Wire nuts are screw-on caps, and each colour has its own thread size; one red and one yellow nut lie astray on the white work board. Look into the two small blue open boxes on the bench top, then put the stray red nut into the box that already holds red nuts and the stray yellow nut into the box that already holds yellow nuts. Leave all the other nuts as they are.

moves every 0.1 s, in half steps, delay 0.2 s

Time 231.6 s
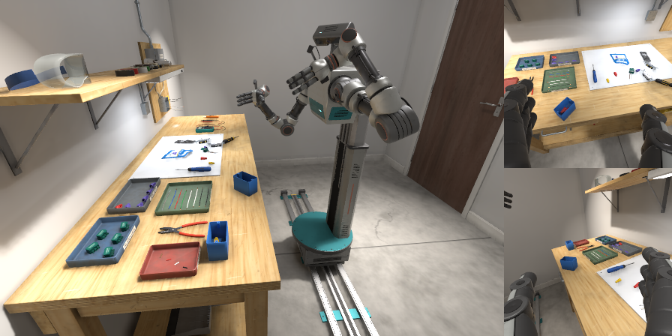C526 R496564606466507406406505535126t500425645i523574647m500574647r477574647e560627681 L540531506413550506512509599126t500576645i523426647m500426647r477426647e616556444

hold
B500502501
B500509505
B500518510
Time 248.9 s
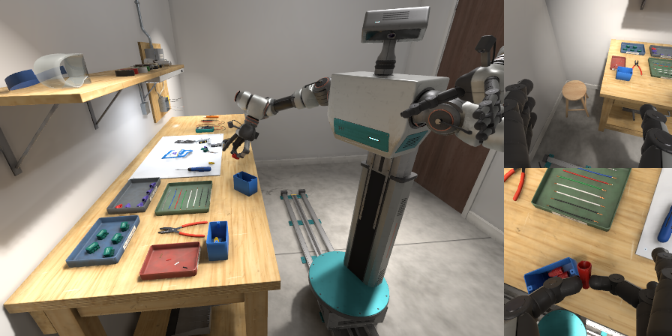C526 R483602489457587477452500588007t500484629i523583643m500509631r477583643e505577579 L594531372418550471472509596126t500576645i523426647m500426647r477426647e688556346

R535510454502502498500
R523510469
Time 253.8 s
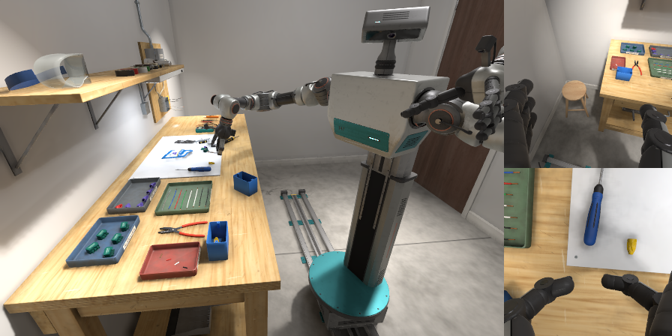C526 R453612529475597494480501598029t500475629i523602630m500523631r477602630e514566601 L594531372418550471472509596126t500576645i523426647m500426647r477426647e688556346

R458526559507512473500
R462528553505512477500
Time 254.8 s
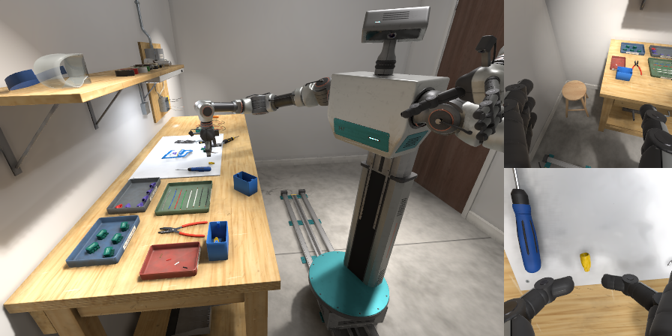C526 R441621546500600502493498600029t500475629i523602630m500523631r477602630e509568593 L594531372418550471472509596126t500576645i523426647m500426647r477426647e688556346

R504558500
R502550500
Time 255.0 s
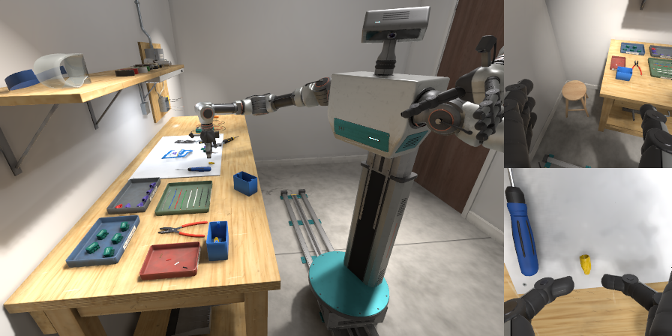C526 R441627546500600502493498600029t500475629i523602630m500523631r477602630e509570592 L594531372418550471472509596126t500576645i523426647m500426647r477426647e688556346

R502538500500500500500
R502524500
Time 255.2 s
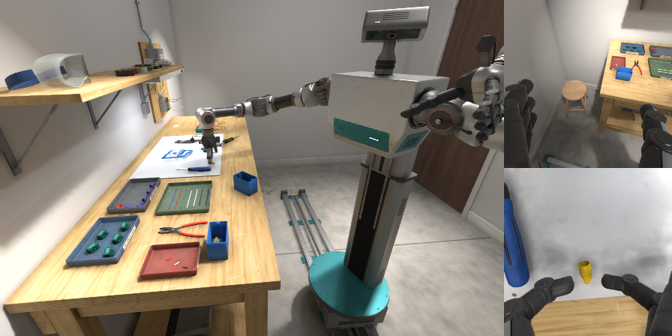C526 R442632546500600502493498600029t500475629i523602630m500523631r477602630e510572592 L594531372418550471472509596126t500576645i523426647m500426647r477426647e688556346

hold
R500504500
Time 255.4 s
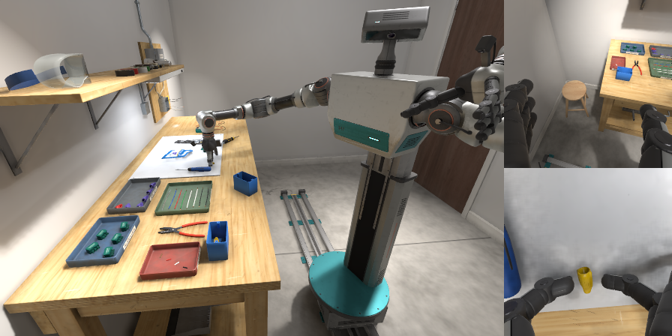C526 R442635546500600502493498600029t500475628i523602630m500523631r477602630e510573592 L594531372418550471472509596126t500576645i523426647m500426647r477426647e688556346

hold
Rt500500501m500501500
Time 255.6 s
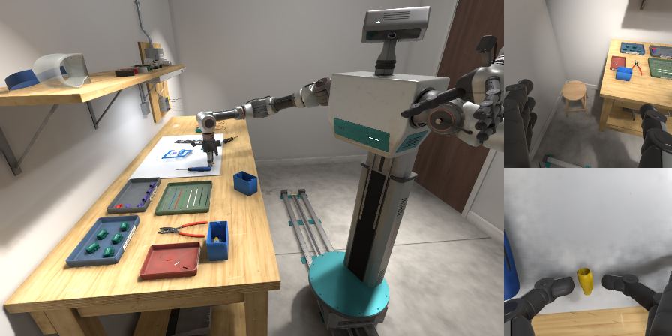C526 R442635546500600502493498600029t500476628i523602630m500523630r477602630e510573592 L594531372418550471472509596126t500576645i523426647m500426647r477426647e688556346

Rt500502501m500497500
Rt500505501m500495500
hold
Rm500495500
Rm500495500
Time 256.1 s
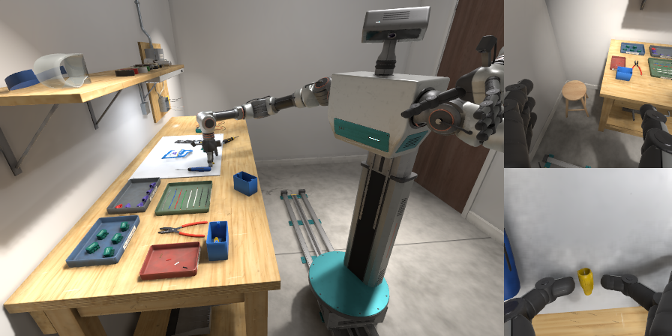C526 R442635546500600502493498600026t500477628i523602630m500521630r477602630e510573592 L594531372418550471472509596126t500576645i523426647m500426647r477426647e688556346

Rt500502500m500495500
Rt500503500m500495500
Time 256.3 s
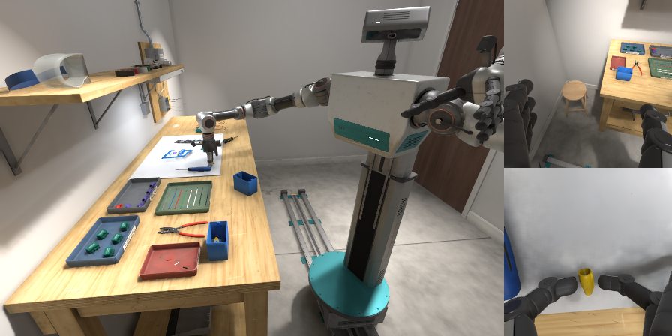C526 R442635545500600502493498600020t500480628i523602630m500518630r477602630e510573592 L594532372418550471472509596126t500576645i523426647m500426647r477426647e688556346

Rm500495500
Rt500503501m500495501
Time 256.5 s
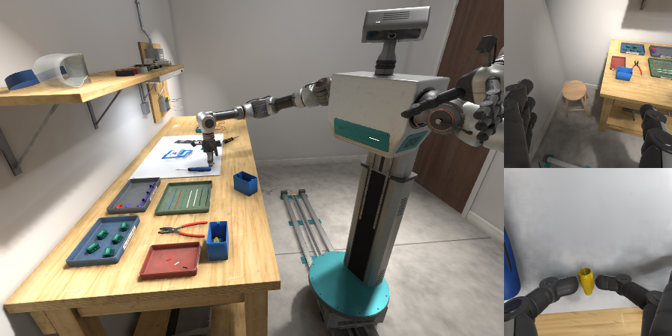C526 R442635546500600501493498600016t500481628i523602630m500514630r477602630e510573592 L594531372418550471472509596126t500576645i523426647m500426647r477426647e688556346

Rt500504501m500496501
Rt500499501m500499500
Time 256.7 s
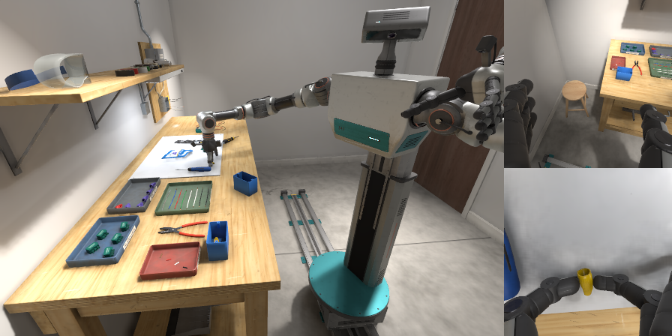C526 R442635546500600502493498600012t500482628i523602630m500512630r477602630e510573592 L594531372418550471472509596126t500576645i523426647m500426647r477426647e688556346

Rt500501499i500499501m500497498r500499501
R500504500i500495504m500496497r500495504
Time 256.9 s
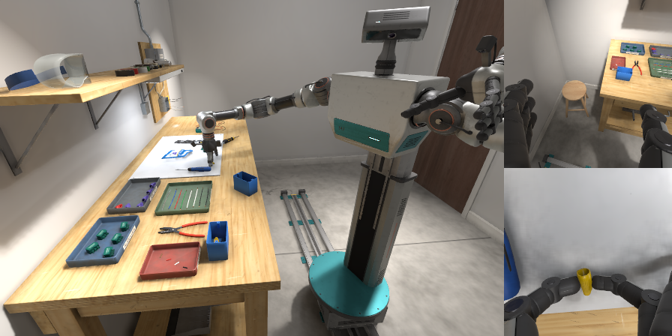C526 R442635546500600502493498600010t500483629i523602630m500511631r477602630e510573592 L594531372418550471472509596126t500576645i523426647m500426647r477426647e688556346

Rt500503499i500493506m500494497r500493506
Ri500493506m500495498r500493506
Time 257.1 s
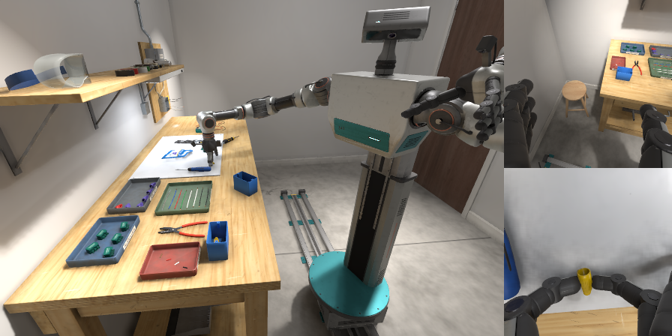C526 R442635546500600502493498600009t500483628i523602630m500510630r477602630e510573592 L594531372418550471472509596126t500576645i523426647m500426647r477426647e688556346

Ri500494505r500494505
Rt500504499i500494505r500493505
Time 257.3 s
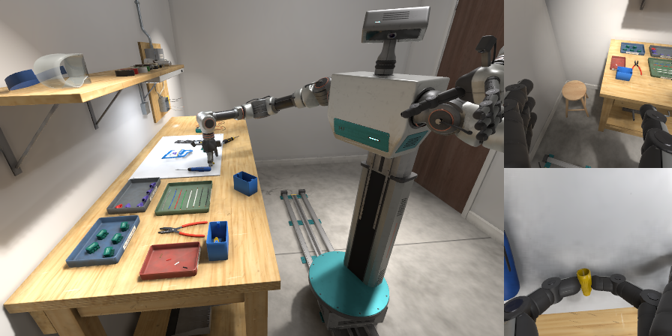C526 R442635546500600502493498600008t500483628i523599633m500509629r477599633e510573592 L594531372418550471472509596126t500576645i523426647m500426647r477426647e688556346

R500502500
R500496498
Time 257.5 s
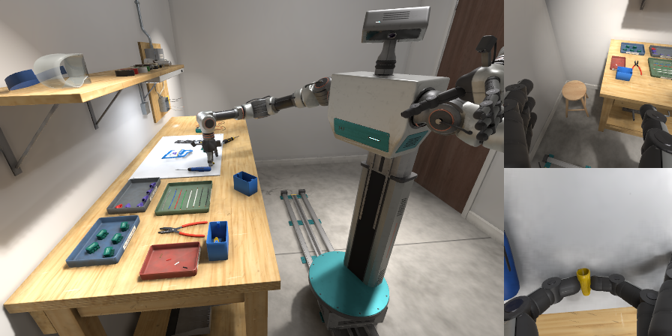C526 R442635546500600502493498600008t500483628i523597634m500509629r477598634e510573592 L594531372418550471472509596126t500576645i523426647m500426647r477426647e688556346

R500486498i500495504r500493505
R500474496
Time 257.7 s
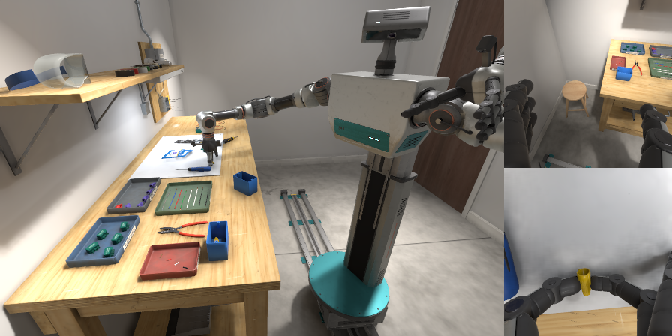C526 R442635546500600503493497600007t500484629i523596635m500509630r477596635e510573592 L594531372418550471472509596126t500576645i523426647m500426647r477426647e688556346

R501460494r500494504
R503446488498496502500
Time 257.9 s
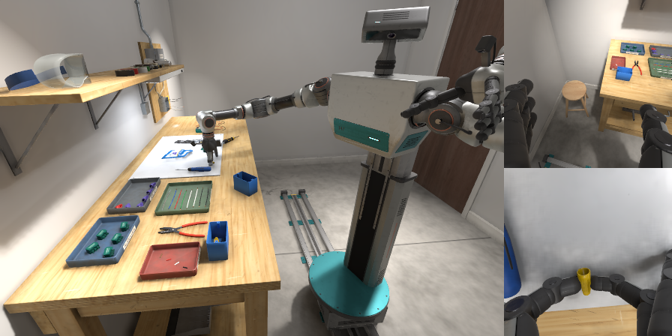C526 R442633546500600502493498600007t500484629i523593637m500509630r477592638e510572592 L594531372418550471472509596126t500576645i523426647m500426647r477426647e688556346

R503434475497490506500
R509430455493484509500
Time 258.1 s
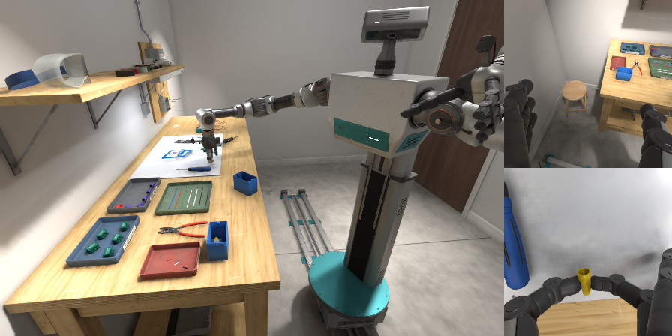C526 R442628545500600502493498600007t500484629i523591638m500509630r477589640e509570593 L594531372418550471472509596126t500576645i523426647m500426647r477426647e688556346

R512432432491478511500
R517444416490474515500
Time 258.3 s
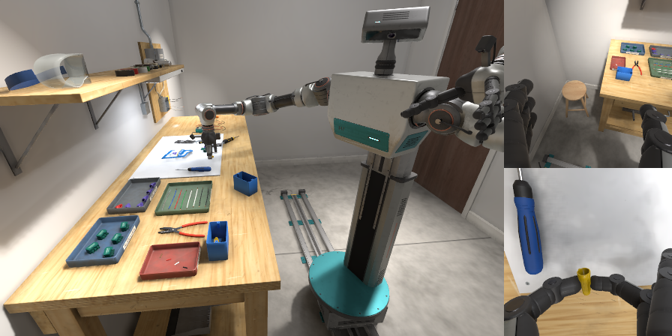C526 R442620541496600500488499599007t500484629i523591639m500509630r477587641e509568593 L594531372418550471472509596126t500576645i523426647m500426647r477426647e688556346

R518456407490472517500
R516468408490472517500
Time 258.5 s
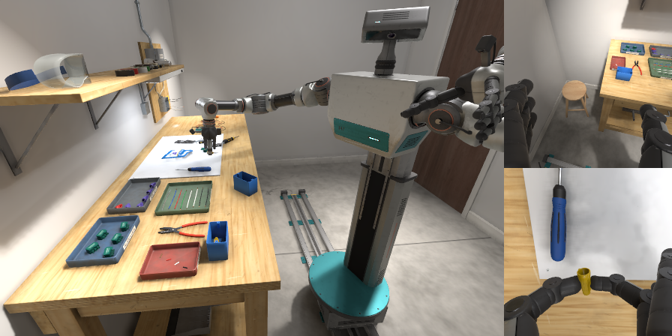C526 R444613533491600496479502598007t500484629i523591639m500509630r477587641e508567592 L594531372418550471472509596126t500576645i523426647m500426647r477426647e688556346

R515476406488470517500
R516482408488470517500
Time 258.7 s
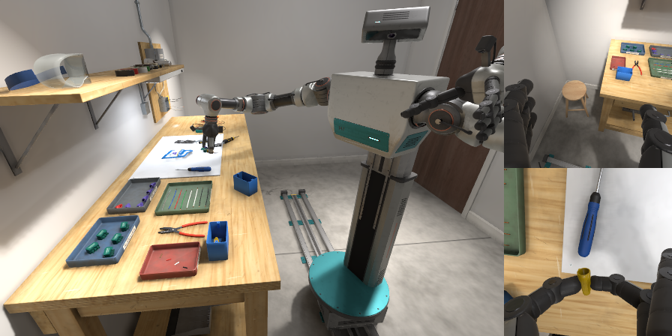C526 R445609525486599492471503596007t500484629i523591639m500509630r477587641e507567591 L594531372418550471472509596126t500576645i523426647m500426647r477426647e688556346

R516486410488470517500
R516488410488472517500
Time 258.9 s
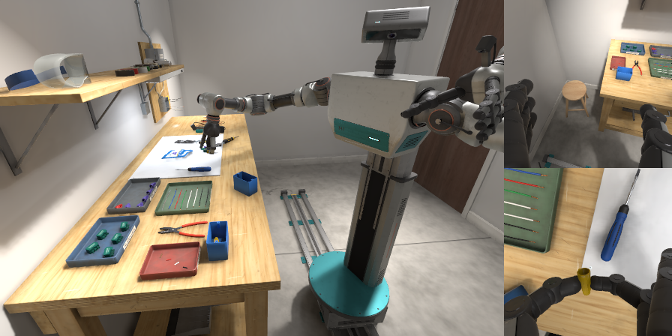C526 R448606511480597485457505590007t500484629i523591639m500509630r477587641e505568586 L594531372418550471472509596126t500576645i523426647m500426647r477426647e688556346

R518490407488472517500
R517490403488470517500
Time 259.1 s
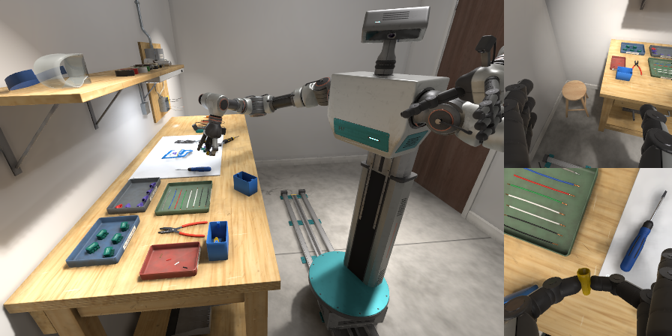C526 R449604501475594478447506584007t500484629i523591639m500509630r477587641e504570583 L594531372418550471472509596126t500576645i523426647m500426647r477426647e688556346

R517492401488470517500
R517494399488472517500
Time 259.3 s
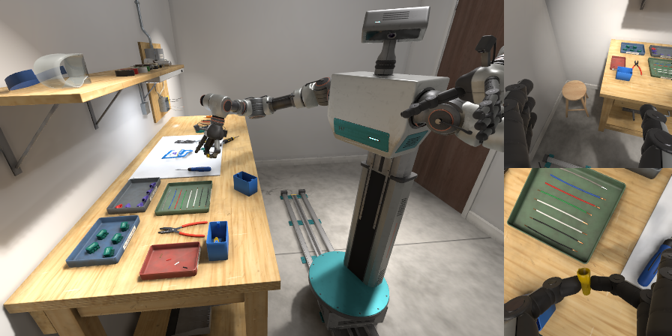C526 R451603491472591471437505578007t500484629i523591639m500509630r477587641e503571578 L594531372418550471472509596126t500576645i523426647m500426647r477426647e688556346

R517496399488474516500
R517496399489476513500t500504498m500497500r500499501
